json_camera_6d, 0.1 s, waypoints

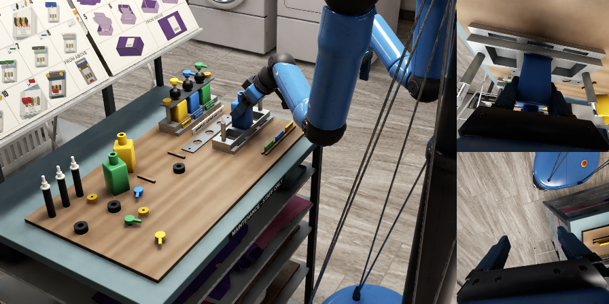R 404 -221 1851, 3 84 54, -61 44 -66, 94. L 38 -127 1776, -49 50 71, -53 47 -71, 54. Base. Camera 941, -3 -84 -54
{"right": {"position": [0.404, -0.221, 1.851], "rotation": [0.789, 0.310, -0.530, -0.613, 0.440, -0.656], "gripper": 0.094}, "left": {"position": [0.038, -0.127, 1.776], "rotation": [0.686, 0.726, -0.039, -0.533, 0.466, -0.706], "gripper": 0.054}, "base": [0.000, 0.000, 0.000]}

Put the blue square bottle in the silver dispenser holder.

{"right": {"position": [0.404, -0.221, 1.851], "rotation": [0.789, 0.310, -0.530, -0.613, 0.440, -0.656], "gripper": 0.094}, "left": {"position": [0.038, -0.123, 1.779], "rotation": [0.678, 0.734, -0.034, -0.536, 0.462, -0.706], "gripper": 0.046}, "base": [0.000, 0.000, 0.000]}
